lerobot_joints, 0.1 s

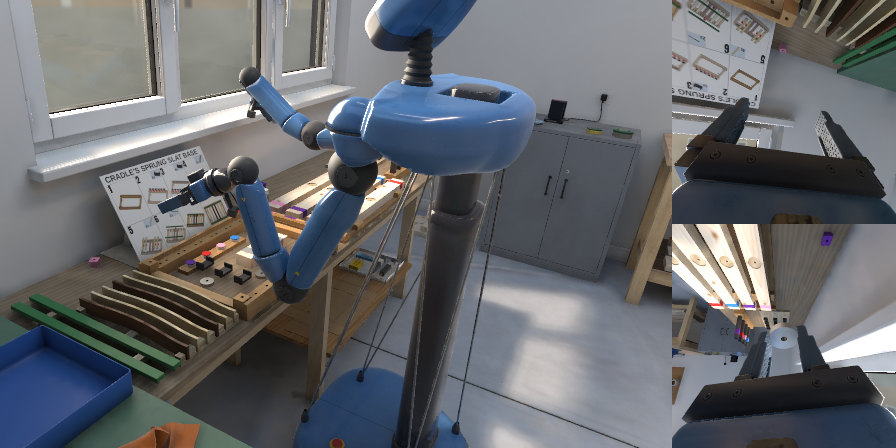R joints 4 72 52 -48 -112 50, 717 -408 330, -1 -69 -73, 97 16 -16, 38. L joints 11 16 145 0 -101 0, 537 309 261, 85 18 -50, -20 98 0, 94. Torso joints 529. Base. Camera -389 1230 790, 40 -82 -41, -88 -47 7
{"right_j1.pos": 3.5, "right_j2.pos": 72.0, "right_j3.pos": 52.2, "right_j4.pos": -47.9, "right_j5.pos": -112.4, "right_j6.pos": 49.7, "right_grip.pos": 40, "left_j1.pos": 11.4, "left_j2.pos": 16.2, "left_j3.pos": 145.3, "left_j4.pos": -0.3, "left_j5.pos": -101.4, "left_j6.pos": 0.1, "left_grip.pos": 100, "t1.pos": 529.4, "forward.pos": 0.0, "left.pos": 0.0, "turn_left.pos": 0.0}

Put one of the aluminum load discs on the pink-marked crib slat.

{"right_j1.pos": 8.6, "right_j2.pos": 65.2, "right_j3.pos": 61.2, "right_j4.pos": -39.3, "right_j5.pos": -112.7, "right_j6.pos": 41.9, "right_grip.pos": 30, "left_j1.pos": 11.4, "left_j2.pos": 16.2, "left_j3.pos": 145.3, "left_j4.pos": -0.3, "left_j5.pos": -101.4, "left_j6.pos": 0.1, "left_grip.pos": 100, "t1.pos": 529.4, "forward.pos": 0.0, "left.pos": 0.0, "turn_left.pos": 0.0}
